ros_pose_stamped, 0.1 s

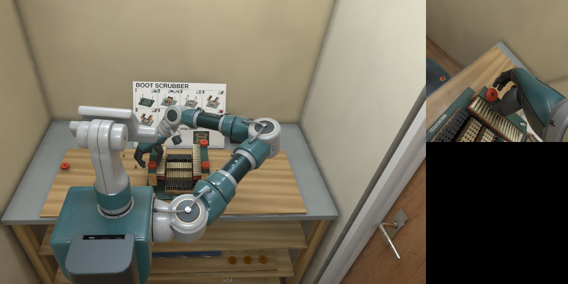R 447 -34 157, 0 0 -100, -18 98 0, 35, tips 14 22 124, 24 73 125, 6 72 125, -10 40 66, -22 39 60. Base. Camera -424 -153 996, 76 -9 -64, -6 -100 7
pose: {position: {x: 0.4473, y: -0.0343, z: 0.1573}, orientation: {x: -0.090, y: 0.996, z: 0.000, w: 0.002}}
gripper: {position: 0.0348}
thumb: {thumb_x: 0.0138, thumb_y: 0.0223, thumb_z: 0.1241}
index: {index_x: 0.0240, index_y: 0.0725, index_z: 0.1253}
middle: {middle_x: 0.0063, middle_y: 0.0717, middle_z: 0.1250}
ring: {ring_x: -0.0099, ring_y: 0.0401, ring_z: 0.0659}
little: {little_x: -0.0216, little_y: 0.0387, little_z: 0.0596}
base: {forward: 0.0000, left: 0.0000, turn_left: 0.000}

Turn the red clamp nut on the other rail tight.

pose: {position: {x: 0.4387, y: -0.0410, z: 0.1582}, orientation: {x: -0.090, y: 0.996, z: 0.000, w: 0.000}}
gripper: {position: 0.0255}
thumb: {thumb_x: 0.0148, thumb_y: 0.0223, thumb_z: 0.1241}
index: {index_x: 0.0240, index_y: 0.0635, index_z: 0.1253}
middle: {middle_x: 0.0063, middle_y: 0.0647, middle_z: 0.1250}
ring: {ring_x: -0.0100, ring_y: 0.0400, ring_z: 0.0654}
little: {little_x: -0.0214, little_y: 0.0387, little_z: 0.0596}
base: {forward: 0.0001, left: 0.0001, turn_left: 0.000}
